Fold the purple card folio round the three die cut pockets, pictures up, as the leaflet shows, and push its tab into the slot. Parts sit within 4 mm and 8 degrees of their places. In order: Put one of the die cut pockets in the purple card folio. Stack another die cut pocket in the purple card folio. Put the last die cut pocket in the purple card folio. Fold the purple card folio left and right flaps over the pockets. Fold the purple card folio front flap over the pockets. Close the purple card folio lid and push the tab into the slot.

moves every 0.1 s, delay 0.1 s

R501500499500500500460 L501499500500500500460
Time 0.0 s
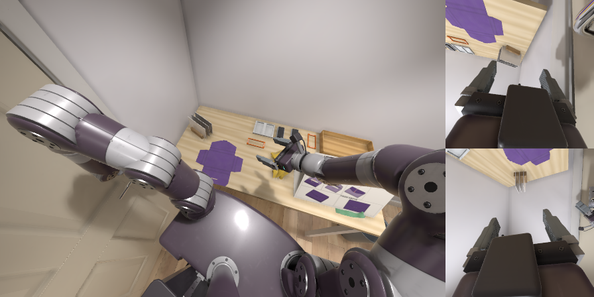C557 R543628331448555566430517430094e565538259 L417654336519576563404501527094e433547293

R503502499500498495460 L513499503500505502460
R506505499499495487460 L531499510501513506460
R509507500499494483471 L540500512502524511466
R510509500499493481500 L539500511502536515500
R509509499499492481500 L534499510503542516500
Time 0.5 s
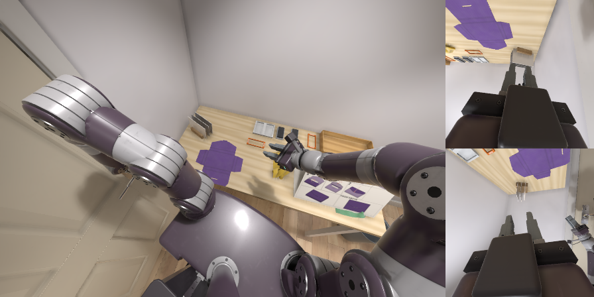C557 R546632331457567561443532424030e563537257 L432655341527578556420486558020e439545299

R509509498499492481500 L533500510504544516500
R510509498499491482500 L532500511505545516500
R511509499499491482500 L530500512506546516500
R511509499500491482500 L528500515507545514500
R511509499500490483500 L527500517507544513500
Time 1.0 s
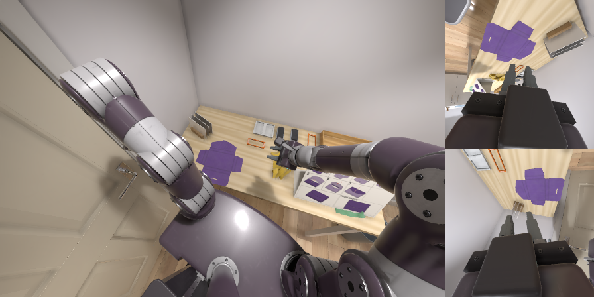C557 R552637331475580554474548416030e561536257 L450655350541586530507464593020e448544309

R511509499500490483500 L524500518507544513500
R511509499500490483500 L522500520507545513500
R511509499500489483500 L521501522507545512500
R511509499500489483500 L520501522508545511500
R511509499501489483500 L519500522508545510500
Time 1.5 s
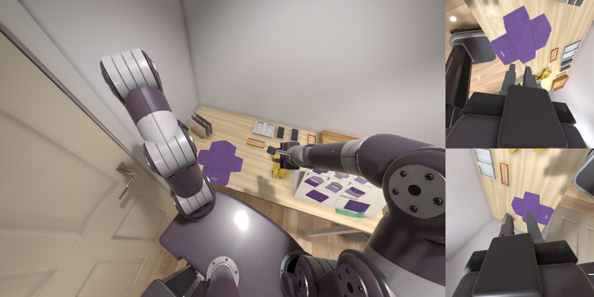C557 R557643331491586550509551414030e560538260 L462656362535593507582466546020e458546321

R511508499501489483500 L519500523507545510500
R511508498501489484500 L518500523507544510500
R511508499501488484500 L518500524507545510500
R511508499501488484500 L518500523506544510500
R512509499501488484500 L518500524506545509500
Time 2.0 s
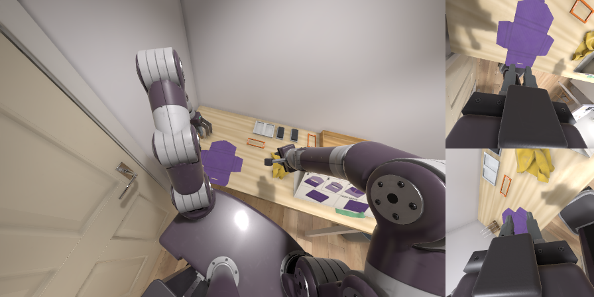C557 R563647332505585552540546421030e558544259 L471657374518598495594481470020e469549331

R511509499501487485500 L518500525506544509500
R511508500501487485500 L518500526505545510500
R512509500501487485500 L518500526505545510500
R512509499502487486500 L518500526505544510500
R512509499502486486500 L518499526504545511500
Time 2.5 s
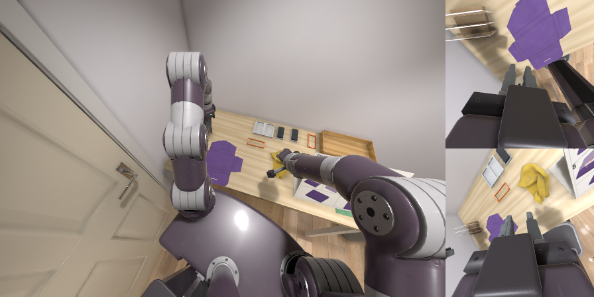C557 R570654332516580557573530438030e558553256 L482658391493600499530501404020e481555338

R512510499502486486500e502514499 L519499527504545511500
R513511500502486486500e504511505 L519499528504544511500e512506504
R513512501503485487500e505512505 L519500529504545513500e521509507
R513512501503484488500e507511506 L520500530504544514500
R513512500503484488500e509510510 L520499530504544515500
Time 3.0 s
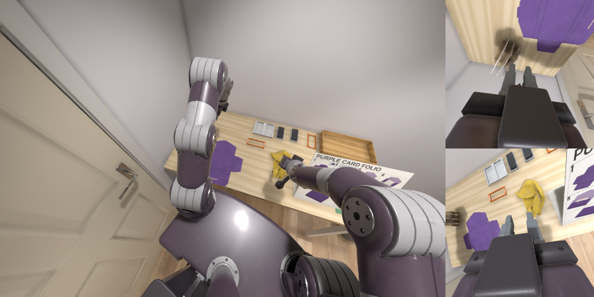C557 R577660334517573566592511463030e560560257 L492658408475595519446502416020e493561343

R509509499503488491500e507507508 L515498521503532511500
L506498508502514504500
L500498500
hold
R500499499
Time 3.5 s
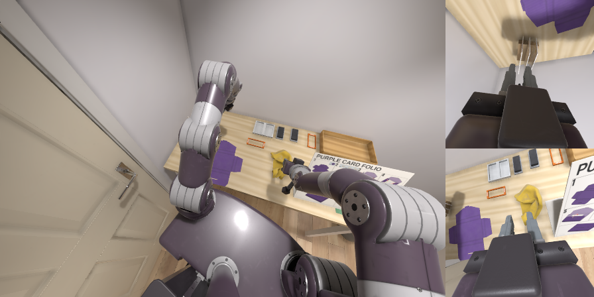C557 R578662334516571569595506471030e562562259 L495657412474593526429500430020e496562343

hold
hold
R501499498 L500499498
hold
L500498498
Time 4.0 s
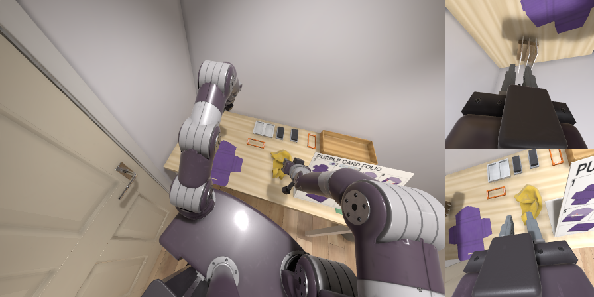C557 R578662334516571569595506471030e562562259 L495657412474593526429500429020e495562343

hold
hold
B501501500
B504510503
B509524508
B513537512
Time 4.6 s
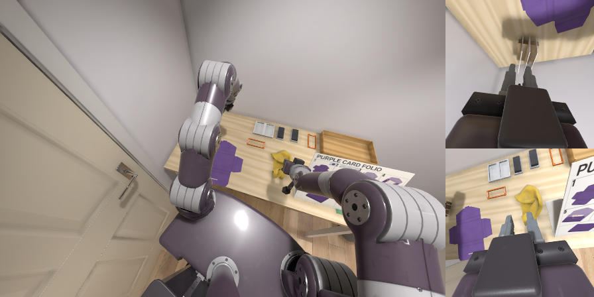C557 R578662335516570569595507471030e559562263 L494656413473593527429500429020e492562347

R495500505 B516545515
B517548515
B516543514
B512532510
B506517505
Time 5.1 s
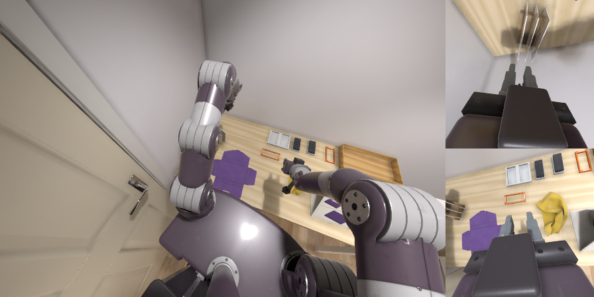C558 R579662333517571568595506471030e564561256 L496658411474593526429500429020e497562340

hold
hold
hold
hold
hold
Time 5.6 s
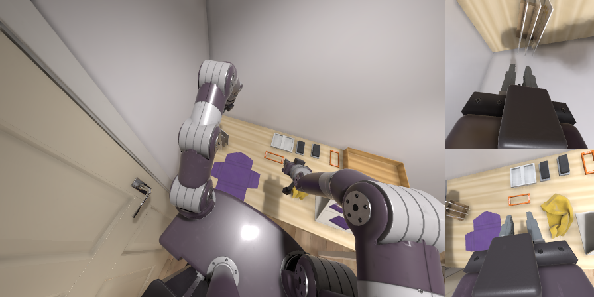C557 R578662334516570569595507471030e562562260 L495657412473593527429500429020e495562344

hold
hold
hold
hold
hold
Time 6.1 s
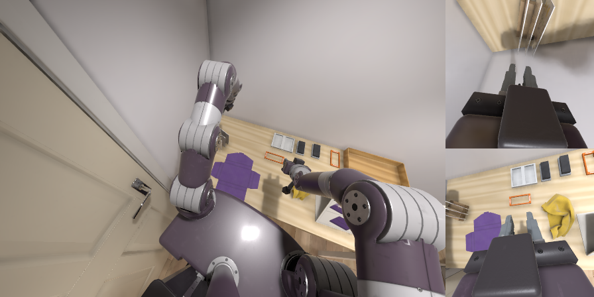C557 R578662334516571569595506471030e562562259 L495657412474593526429500429020e495562343

R500502500 L500502500
R500507499e500508500 L500507499e500509500
R500515498e500516499 L500514498e500516499
R500521498e500522501 L500520498e500521501
R500524499e501523504 L500523499e501523502
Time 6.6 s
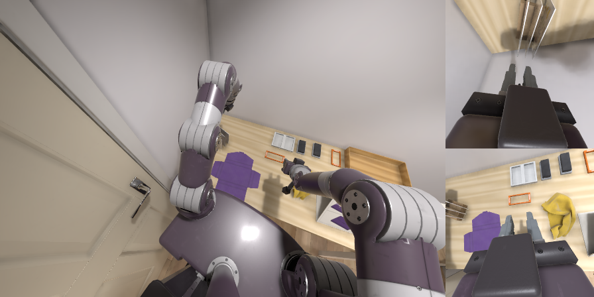C557 R578662334516571569595506471030e563563259 L495657412474593526429500429020e496564343

R500523499e501523503 L500523499e500523502
R500520499e500522500 L500521499e500522501
R500519499e500521500 L500519499e500521500
R500518499e500520500 L500518499e500521500
R500519499e500520500 L500518499e500520500
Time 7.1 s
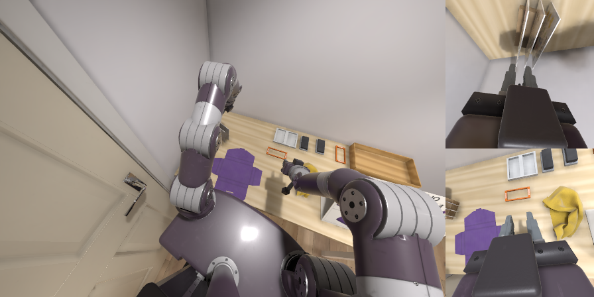C557 R578664334516571569595506471030e563564260 L495659412474593526429500429020e496564344

R500518499e500520500 L500518499e500520500
R500513499e499516497 L500513499e500517498
R500506499e499509496 L500506498e500510498
L500500498
hold
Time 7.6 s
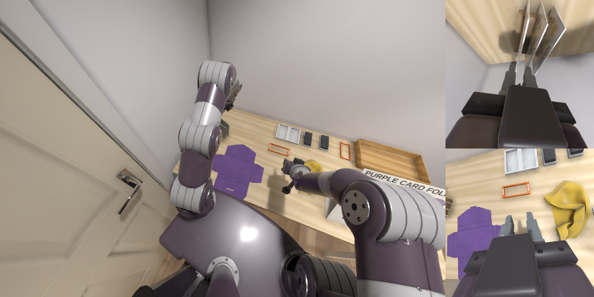C557 R578662334516571569595506471030e562561259 L495657412474593526429500429020e495562343

hold
hold
L499513502
L497526504
L496528505
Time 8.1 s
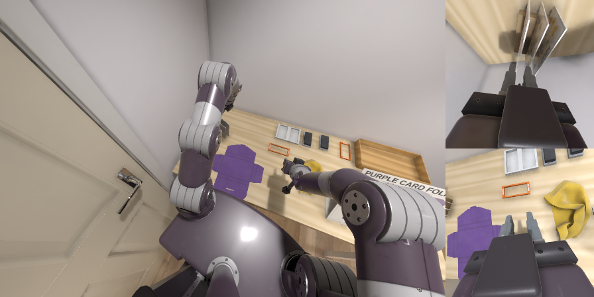C557 R578662334516571569595506471030e562562259 L495661413474593526429500429020e496566346

L496523505
L496518503
L496513502
L498507501
hold
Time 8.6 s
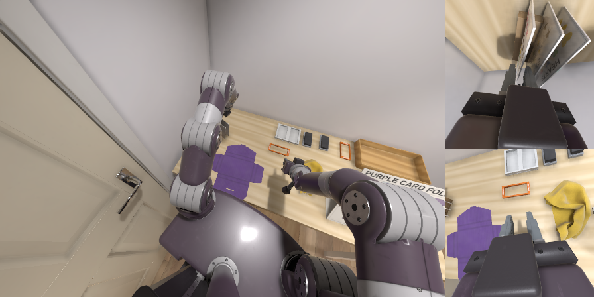C557 R578662334516571569595506471030e562562259 L492673415474593526429500429020e495573350

L500499499
hold
hold
hold
L500498499
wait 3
L500499499500500500480
hold
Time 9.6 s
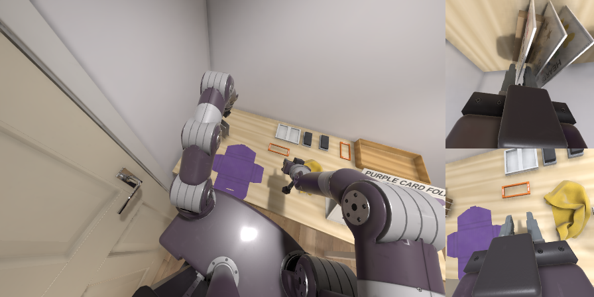C557 R578662334516571569595506471030e562562259 L492673415474593526429500429020e495573350

hold
hold
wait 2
L500495498
L500489498
L500481499
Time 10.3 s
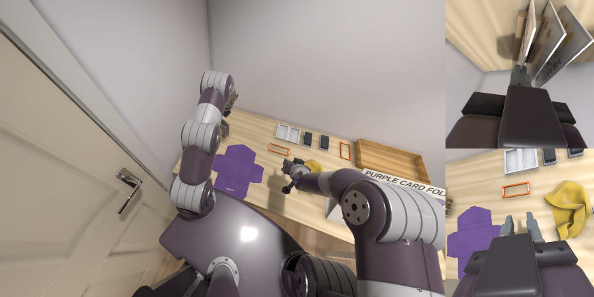C557 R578662334516571569595506471030e562562259 L492671415474593526429500429002e495572349

R500499498 L501473499501500499500
L504470499504500496500
L508472499508500492500
L511474499511500489500
L512476499512500487500
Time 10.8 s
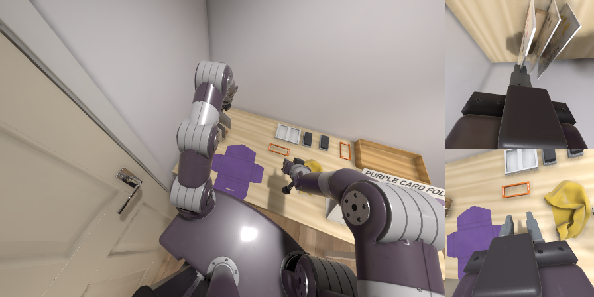C557 R578662334516571569595506471030e562562259 L495656416484591537430516430002e493560341

L512477499512500487500
L512477500512500487500
L510483500509500490500
L505492499
L501498499
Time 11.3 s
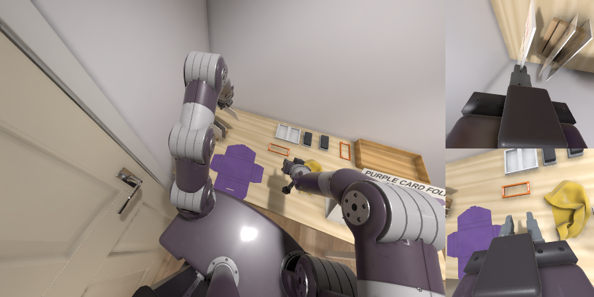C557 R578662334516571569595506471030e562562259 L501647416500585553436541435002e490553334

hold
hold
L506498496506507500500
L514497494511514499500
L518496492513516498500
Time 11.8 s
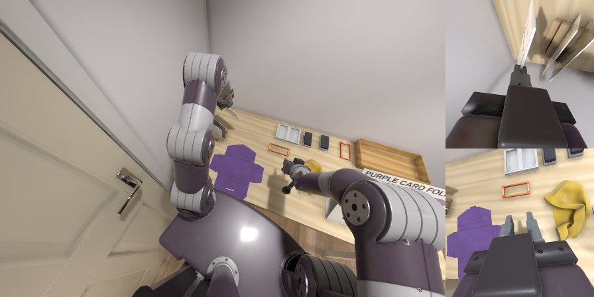C557 R578662334516571569595506471030e562562259 L503647415506580559429546446002e489553331

L519497490513517497500
L527498485514525497500
L537497481516534496500
L542498475515538494500
L542500469512541493500
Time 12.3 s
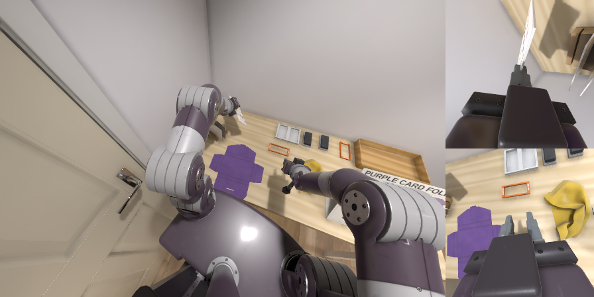C557 R578662334516571569595506471030e563562259 L521646407544561566419558501002e485565318

L536504461507542492500
L527509454502542492500
L515513449498543492500
L504516447495542493500
L496518447492543496500
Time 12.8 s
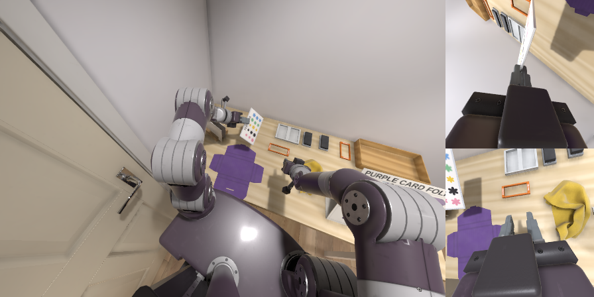C557 R578662334516571569595506471030e562562259 L533652382586550513452567557002e481571329

L492518449491543499500
Re500500501 L490517454492542502500e506528525
L489516457492542504500
L488515460492541507500
L487515464493541510500
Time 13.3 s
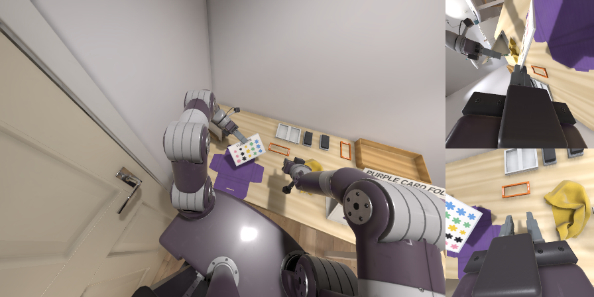C557 R578661334516571569595506471030e563561259 L528661357563550441499577564002e485584342

L487519471494541512500
L488524479495538513500
L493527488497525510500
L498528495499511504500
L499518498501503500500
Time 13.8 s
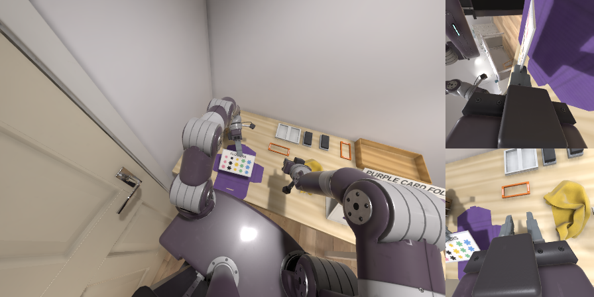C557 R578661334516571569595506471030e562561259 L522674347514551415516584553002e499599348

hold
L501500499501500500500
L501499499
hold
hold
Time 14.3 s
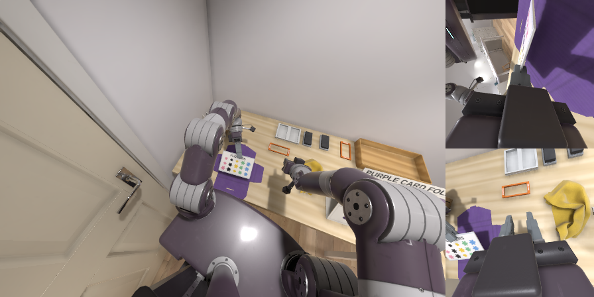C557 R578661334516571569595506471030e562561259 L522676348513552415517583553002e499600348

L502506502500499500500
L504512504500498500500
L504513503500498500500
L503511501501498499500
L501508500
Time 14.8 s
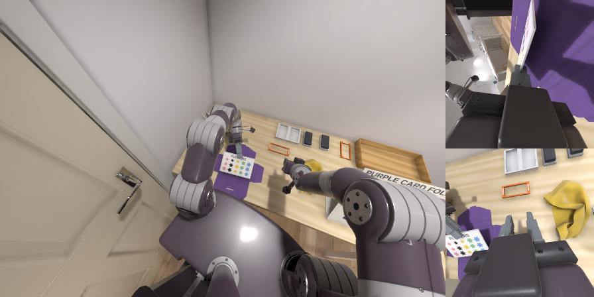C557 R578661334516571569595506471030e562561259 L524681349516552416516583554002e499606349

L500506499
hold
hold
hold
hold
L500499499500500500524
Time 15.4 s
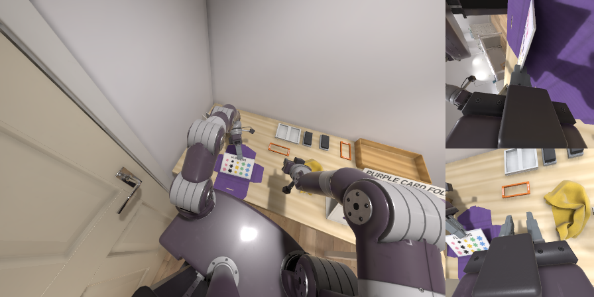C557 R578661334516571569595506471030e562561259 L524683349516552416516583554002e499607350

hold
hold
hold
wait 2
L501503501
L502508505
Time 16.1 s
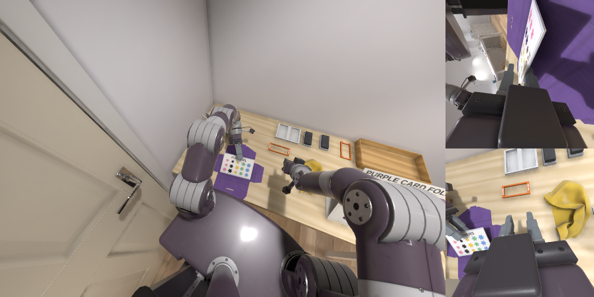C557 R578661334516571569595506471030e562561259 L524684350516552416516583554026e499608350

L503513509
L504517512
L505514514
L506507518
L506498519
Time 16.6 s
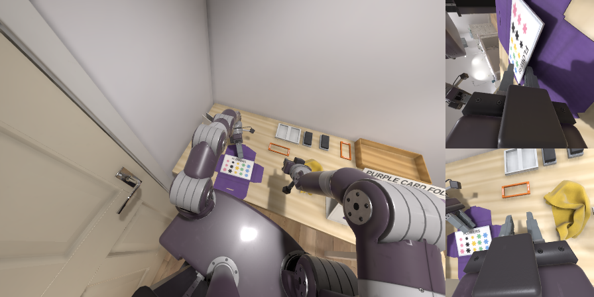C557 R578661334516571569595506471030e562561259 L527690359516552416516583554026e500622353

L506488516
Re500500502 L505479512e502495506
L504474511
L502479508
Re500500502 L501489503e502491505
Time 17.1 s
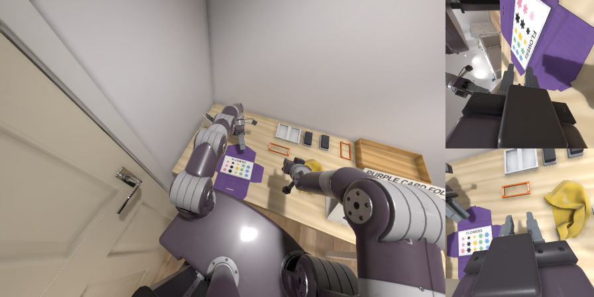C557 R578661334516571569595506471030e562560259 L529680366516552416516583554026e501621355

hold
hold
hold
L498499489504494500474
L496499478509489500500
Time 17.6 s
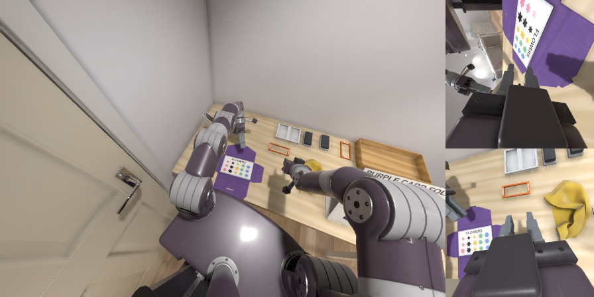C557 R578661334516571569595506471030e562560259 L528681362521555419512580558000e500613355

L494499474511487500500
L493501474511487500500
L494506475511487500500
L494511476510487500500
L494516477510488500500
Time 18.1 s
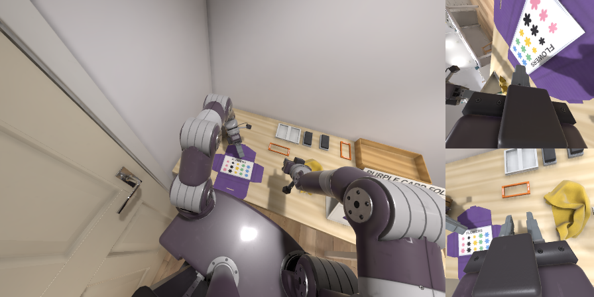C557 R578661334516571569595506471030e563560260 L525685349540569439496567574000e494590347

L494518478510489500500
Re500500499 L496517484507492500500e497491502
L497515490504495500500
L498513495
L499509498
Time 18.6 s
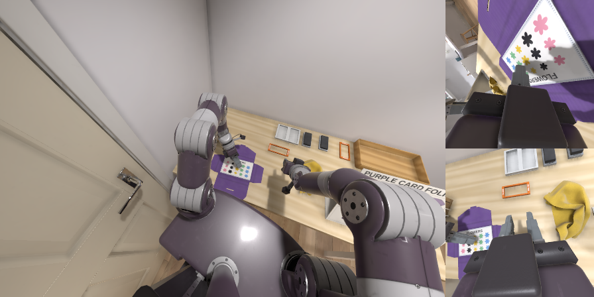C557 R578663334516571569595506471030e563562260 L524696343546574450488561579000e492589346

L500503499
hold
hold
hold
L499500499
L497500498
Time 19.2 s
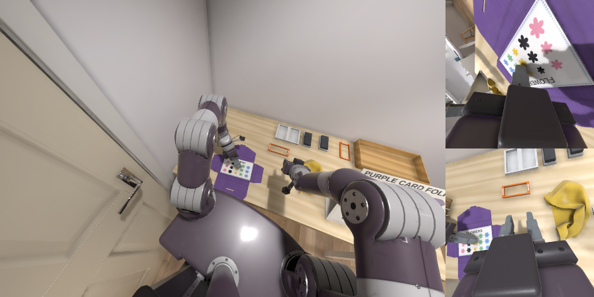C557 R578663334516571569595506471030e562562260 L523696343546574450488560579000e491590346

L496500498
L497500498
L498500498
L499499498
L499493499
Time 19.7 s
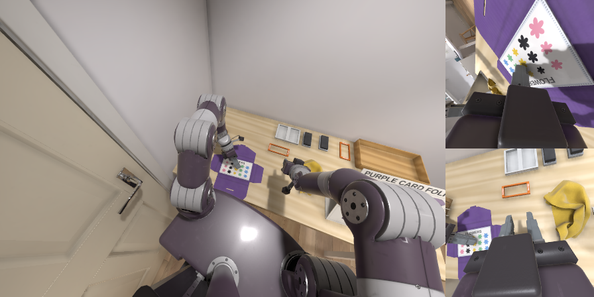C557 R578663334516571569595506471030e562562260 L522696343546574450488561579000e491590346

L500484499
L500469499
L500459498
L500471499
L500490499
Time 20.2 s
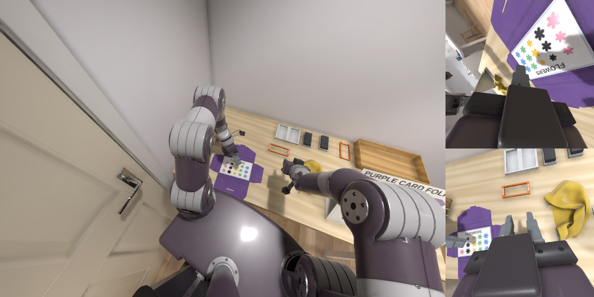C557 R578663334516571569595506471030e563562260 L522682343546574451488560579000e490577342

L500498499
hold
L500496500501498501520
L501480503506489502500
L503464509511480502500
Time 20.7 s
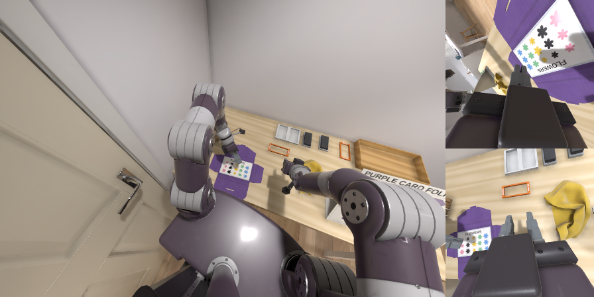C557 R578663334516571569595506471030e562562259 L523676344549578461477555580020e489572338

L504464524517473504500
L504474539521469506500
L503480550522468507500
L502482556521467508500
L501482556519468508500
